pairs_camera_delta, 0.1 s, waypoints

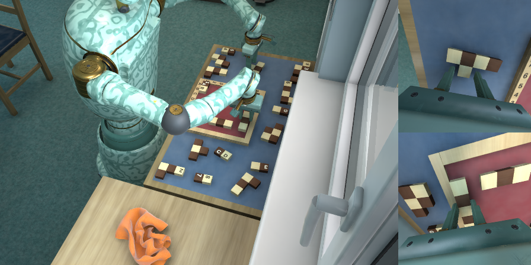R 176 -60 1403, 10 52 85, -94 -22 25, 28. L 224 -295 1604, 5 63 77, -49 69 -53, 46. Base. Camera 1100, -5 -63 -78

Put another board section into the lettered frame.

R: position x=+4 y=+2 z=+6 rotation rx=+0.0 ry=+0.1 rz=+0.0 grip=-28 | L: position x=+1 y=+6 z=+7 rotation rx=+0.4 ry=-0.1 rz=-0.3 | base forward=+0 left=+1 turn_left=+0.0
